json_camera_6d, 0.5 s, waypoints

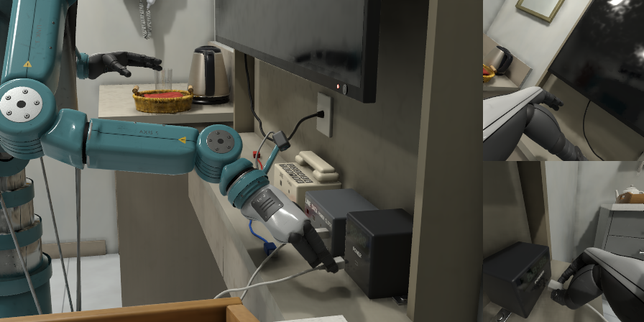R 121 142 911, 64 71 30, 19 23 -95, 6, tips 16 31 124, 16 58 125, 7 45 63. L -243 -227 1588, 85 30 -42, -51 32 -80, 96, tips 15 12 123, 21 -106 124, 4 -106 125. Base. Camera 405, 0 -97 -25
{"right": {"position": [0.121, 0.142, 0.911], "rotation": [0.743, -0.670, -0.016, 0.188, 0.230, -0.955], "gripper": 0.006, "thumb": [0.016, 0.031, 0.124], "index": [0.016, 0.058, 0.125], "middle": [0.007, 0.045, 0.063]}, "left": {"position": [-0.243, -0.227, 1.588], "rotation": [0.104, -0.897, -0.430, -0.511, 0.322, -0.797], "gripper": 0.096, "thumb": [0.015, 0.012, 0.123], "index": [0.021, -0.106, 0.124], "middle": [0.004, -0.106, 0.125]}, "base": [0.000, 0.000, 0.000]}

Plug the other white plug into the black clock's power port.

{"right": {"position": [0.132, 0.140, 0.913], "rotation": [0.850, -0.525, 0.031, 0.159, 0.200, -0.967], "gripper": 0.000, "thumb": [0.016, 0.040, 0.122], "index": [0.017, 0.050, 0.122], "middle": [0.007, 0.045, 0.063]}, "left": {"position": [-0.243, -0.227, 1.588], "rotation": [0.104, -0.897, -0.430, -0.511, 0.323, -0.797], "gripper": 0.096, "thumb": [0.015, 0.012, 0.123], "index": [0.021, -0.106, 0.124], "middle": [0.004, -0.106, 0.125]}, "base": [0.000, 0.000, 0.000]}
